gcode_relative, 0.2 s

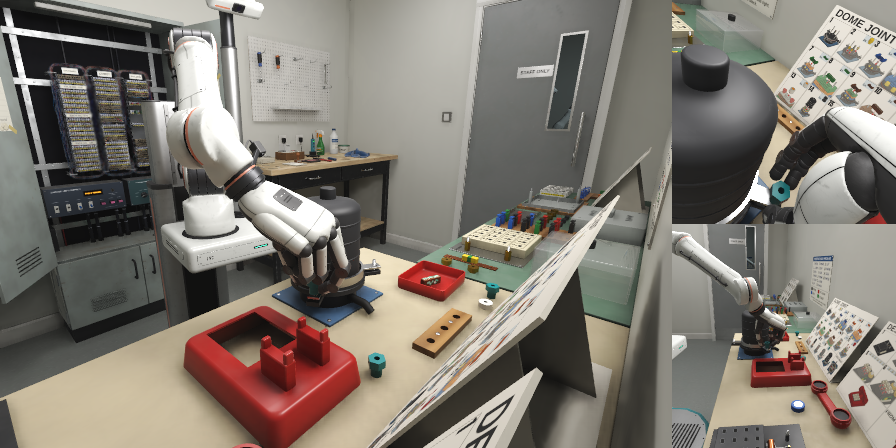R 659 -33 91, -14 21 -97, 84 54 -1, 29, tips 21 41 177, 34 92 178, 9 92 178, -14 57 93, -30 56 84. Base. Camera 1122 -361 361, -74 61 -29, 63 77 1

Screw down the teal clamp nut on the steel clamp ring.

G91 G1 X1.5 Y0.2 Z-0.3 A0.0 B-0.2 C19.5 S20.4
M100 (thumb) -0.1 4.7 -0.1
M100 (index) 0.0 -4.3 0.0
M100 (middle) 0.0 -4.3 0.0
M100 (little) 0.8 -1.0 1.0
